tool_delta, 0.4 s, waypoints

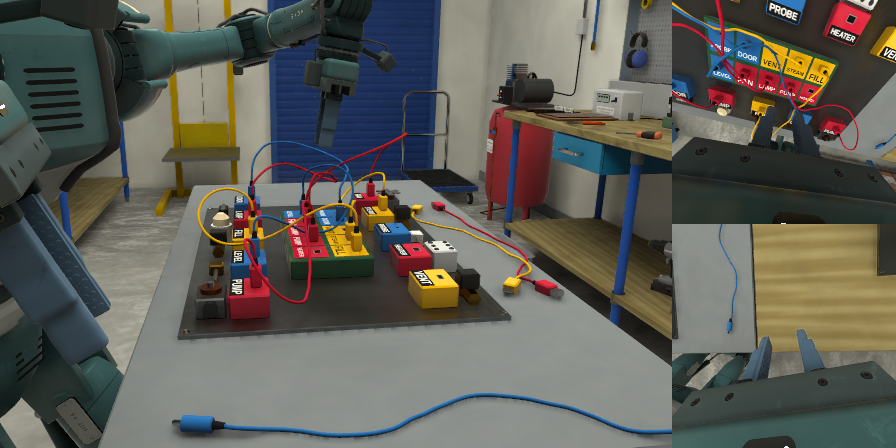R -132 133 292, 40 91 13, 32 0 -95, 36. L -18 134 960, -17 99 -3, 21 0 -98, 25. Base. Camera 336, 0 27 96, 100 0 0

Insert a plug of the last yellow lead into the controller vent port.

R500500500 L544445457500533486511 B500500500
